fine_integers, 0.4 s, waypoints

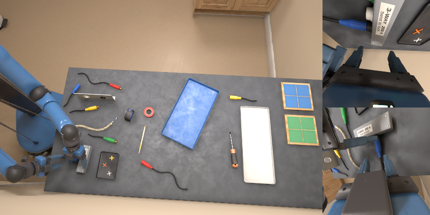R 610 79 87, 6 53 -84, 55 -73 -42, 42. L 690 145 89, 42 -45 -79, 79 61 7, 72. Base. Camera 1038 442 1297, -23 19 -95, 66 75 -1
60957,7944,8742,-25016,-7227,-2906,4241,68971,14468,8862,11353,22316,-2963,7200,0,0,0

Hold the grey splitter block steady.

61610,9406,6706,-24795,-5931,-2353,4281,69061,14267,8448,11312,22242,-2977,7200,40,-33,4
